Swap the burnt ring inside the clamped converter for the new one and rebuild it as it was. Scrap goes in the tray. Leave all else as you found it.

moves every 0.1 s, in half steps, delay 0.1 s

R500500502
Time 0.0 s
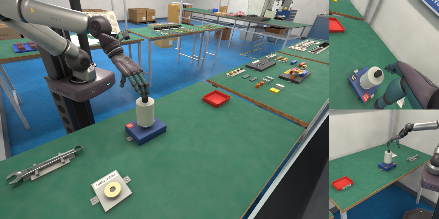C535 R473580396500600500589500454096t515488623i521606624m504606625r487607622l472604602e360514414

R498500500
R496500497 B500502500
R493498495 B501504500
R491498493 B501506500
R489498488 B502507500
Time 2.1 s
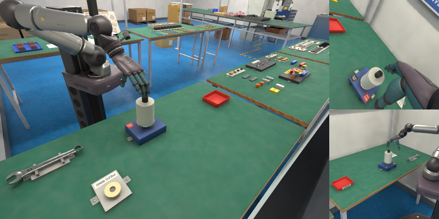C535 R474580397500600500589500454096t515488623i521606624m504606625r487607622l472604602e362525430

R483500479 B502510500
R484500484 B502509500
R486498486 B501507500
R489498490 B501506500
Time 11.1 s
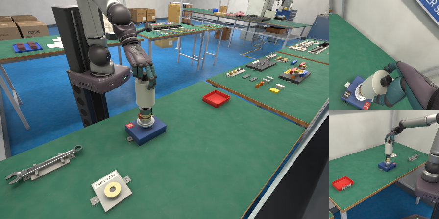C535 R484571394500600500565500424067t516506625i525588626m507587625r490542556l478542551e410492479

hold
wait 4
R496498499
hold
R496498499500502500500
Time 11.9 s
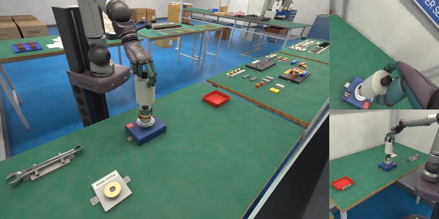C535 R483570395500600500565500424067t516506625i525588626m507587625r490543556l478542551e410492480

hold
hold
hold
R484496486
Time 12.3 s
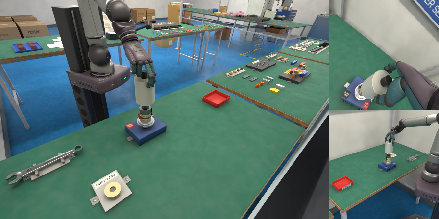C535 R483570394500600500564500423067t516506625i525588626m507587625r490543556l478542551e410492480

R466496467
R442498441
R426498423e476506458
R414498409
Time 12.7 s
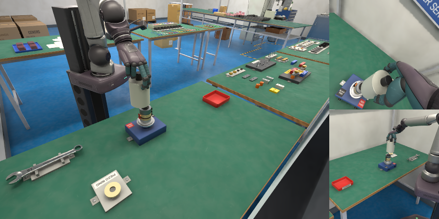C535 R477569388500600500564500423067t516506625i525588626m507587625r490543556l478542551e410492478

R408500404
R406510404
R410526409
R422552420
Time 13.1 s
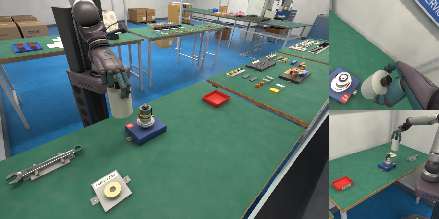C535 R462571372500600500564500424067t516506625i525588626m507587625r490543556l478542551e404494468

R436578435
R457602458
R473618474
R489626490
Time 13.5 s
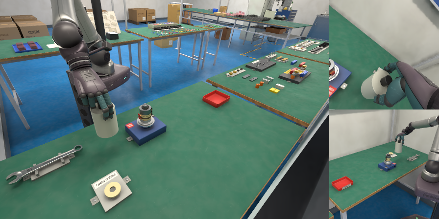C535 R452585361500600500564500424067t516506625i525588626m507587625r490543556l478542551e397499456

R496624499
R500604502
R499580504
R500552502
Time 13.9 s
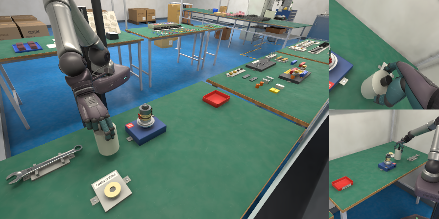C535 R451605360500600500564500424067t517506625i525588626m507587625r490543556l478542551e395504445

R499532504
R500520502
R500512502
R500506502
